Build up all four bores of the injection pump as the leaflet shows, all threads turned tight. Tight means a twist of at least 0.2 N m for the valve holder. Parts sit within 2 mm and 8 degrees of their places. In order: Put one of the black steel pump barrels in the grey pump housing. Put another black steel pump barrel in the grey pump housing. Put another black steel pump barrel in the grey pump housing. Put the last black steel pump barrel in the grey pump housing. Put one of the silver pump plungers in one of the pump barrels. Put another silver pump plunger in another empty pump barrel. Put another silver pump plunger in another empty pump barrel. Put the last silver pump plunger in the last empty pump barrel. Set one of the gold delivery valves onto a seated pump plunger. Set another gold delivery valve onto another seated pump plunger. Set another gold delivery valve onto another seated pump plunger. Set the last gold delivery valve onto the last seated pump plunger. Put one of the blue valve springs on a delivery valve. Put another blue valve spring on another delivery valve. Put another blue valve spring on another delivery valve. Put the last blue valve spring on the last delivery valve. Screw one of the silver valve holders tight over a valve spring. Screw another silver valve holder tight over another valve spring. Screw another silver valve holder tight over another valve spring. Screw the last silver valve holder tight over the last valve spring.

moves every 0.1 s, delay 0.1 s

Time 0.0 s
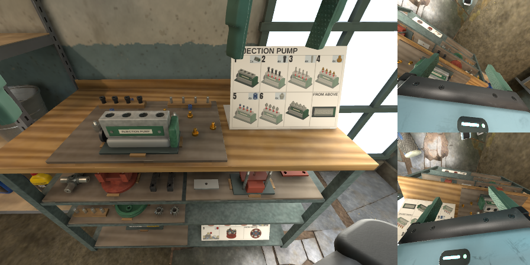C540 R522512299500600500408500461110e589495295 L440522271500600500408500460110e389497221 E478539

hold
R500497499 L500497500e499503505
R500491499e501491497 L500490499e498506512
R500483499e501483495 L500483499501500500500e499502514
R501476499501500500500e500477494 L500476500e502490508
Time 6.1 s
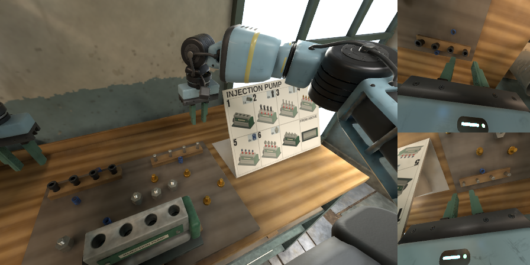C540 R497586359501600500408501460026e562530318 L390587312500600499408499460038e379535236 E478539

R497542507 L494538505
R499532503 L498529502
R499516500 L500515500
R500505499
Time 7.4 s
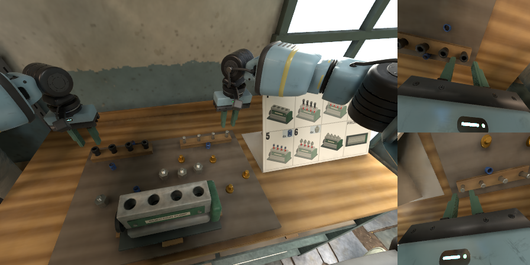C545 R532597358501600500401501485026e583535301 L415598340499600499401499485038e386539268 E492544

hold
hold
hold
hold
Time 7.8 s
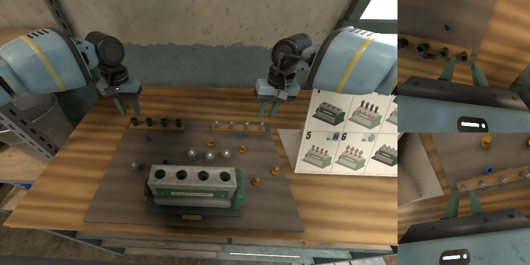C549 R556596351501600500400501504026e596533285 L437596354499600500400499503038e396538289 E503548

hold
hold
L500510501500500499500
L499520501
L499521501
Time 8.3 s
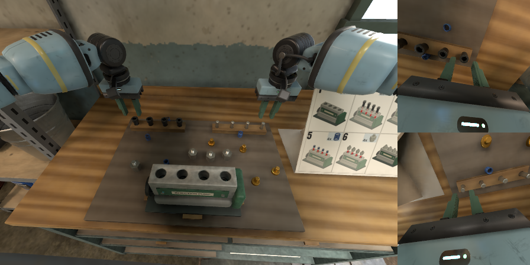C549 R556596350501600500400501504026e596533285 L438599355500600500400500503038e397538289 E503548

L500515500
L501508500
R500500500 L500503500
hold
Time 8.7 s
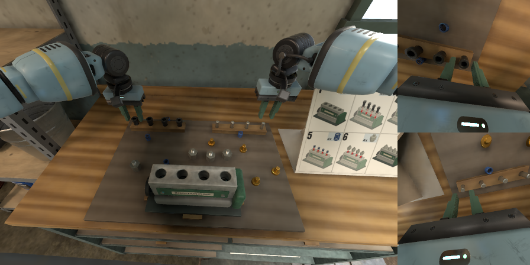C549 R556596350501600500400501504026e596533285 L438604355500600500400500503038e397542289 E503548

L500500500500500500462
hold
hold
hold
hold
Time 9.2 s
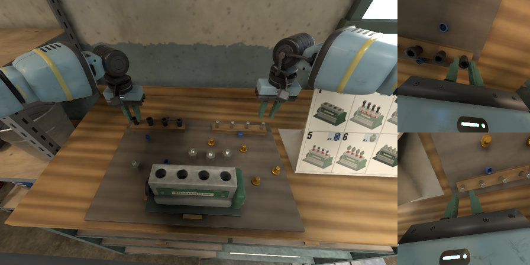C549 R556596350501600500400501504026e596533285 L438604355500600500400500503023e397542289 E503548

hold
L500487500
L501474498
L506465490
L511463479e492479495
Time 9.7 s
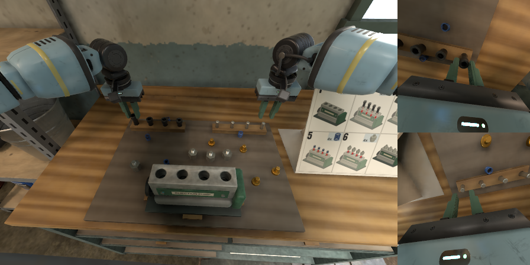C549 R556596350501600500400501504026e596533285 L438599354500600500400500503023e396540289 E503548

L517466470
L522474463
L523480459499500500500
L524482458
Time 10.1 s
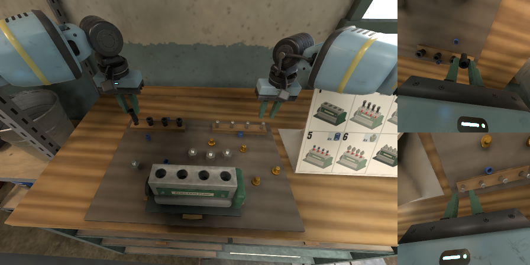C549 R556596350501600500400501504026e596533285 L445585343500600500400500503023e392532286 E503548

L525484457e496488496
L525485457
L525487457
L526488457
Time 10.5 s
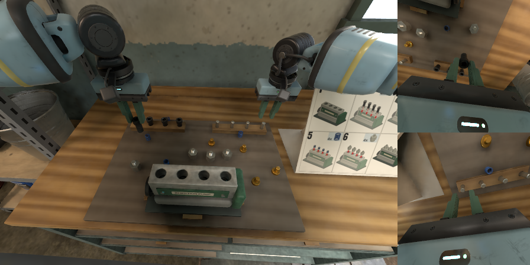C549 R556596350501600500400501504026e596533285 L456578324500600500400500503023e390527284 E503548

L526489456
L525490456e511488503
Re499497500 L525492457e514487504
L524494459e515488505
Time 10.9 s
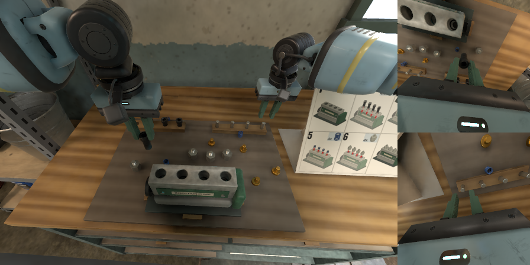C549 R556595350501600500400501504026e596533285 L467573305500600500400500503023e392523284 E503548

L519499468
L512504479499500500500
L506504490
hold
